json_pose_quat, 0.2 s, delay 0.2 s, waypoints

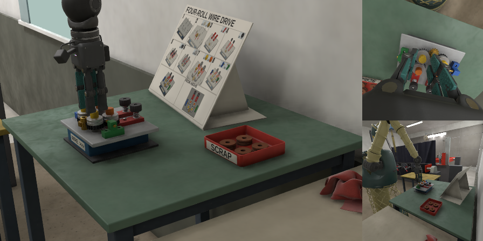R 585 -113 985, 0 0 -100, 35 94 0, 33. Base. Camera -262 -1078 1379, 73 60 -34, 62 -78 -5
{"arm": {"position": [0.585, -0.113, 0.985], "rotation": [0.002, 0.178, 0.984, 0.000], "gripper": 0.033}, "base": [0.000, 0.000, 0.000]}

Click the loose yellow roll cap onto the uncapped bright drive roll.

{"arm": {"position": [0.583, -0.110, 1.016], "rotation": [0.002, 0.173, 0.985, -0.001], "gripper": 0.070}, "base": [0.001, 0.000, 0.000]}
